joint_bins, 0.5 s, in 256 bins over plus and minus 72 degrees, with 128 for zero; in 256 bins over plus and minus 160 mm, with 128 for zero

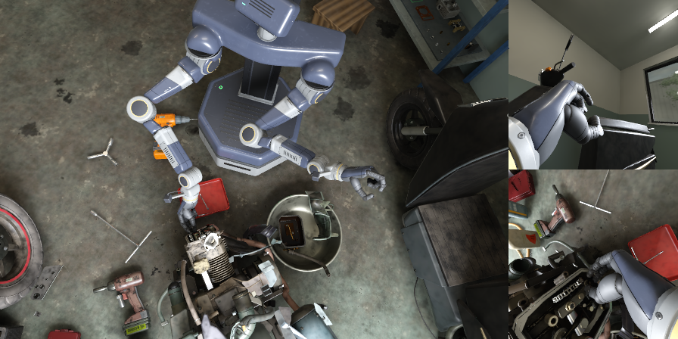R joints 30 74 -106 75 -131 46 8, 644 -97 291, 69 58 -43, -2 -58 -81, 13, tips 16 32 124, 24 61 125, 5 58 124, -10 43 56, -22 42 51. L joints -40 52 83 113 -35 15 14, 453 483 677, 66 75 4, 41 -31 -86, 12, tips 18 -28 106, 17 -66 108, 6 -43 74, -10 -40 66, -22 -39 60. Torso joints 22. Base. Camera 881 62 1641, -38 1 -92, -24 96 11

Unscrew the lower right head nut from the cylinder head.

128 128 129 127 131 128 127 40 127 128 128 128 129 128 129 131 129 128 126 134 128 126 132 128 128 128 128 128 128 128 34 128 128 128 128 128 128 128 128 128 128 128 128 128 128 128 128 128 128 128
